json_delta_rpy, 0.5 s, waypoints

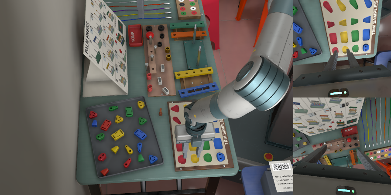R 597 85 976, 0 0 -100, 0 -100 0, 128. L 257 589 772, 0 1 -100, -91 -41 0, 37. Camera 170 1289 2029, 21 -57 -80, -95 -32 -2

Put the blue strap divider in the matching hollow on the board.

{"right": {"position": {"x": -0.2, "y": 0.4, "z": 0.6}}, "left": {"position": {"x": 123.5, "y": 43.1, "z": -8.1}, "rotation": {"roll": -0.3, "pitch": -0.1, "yaw": 3.1}}}
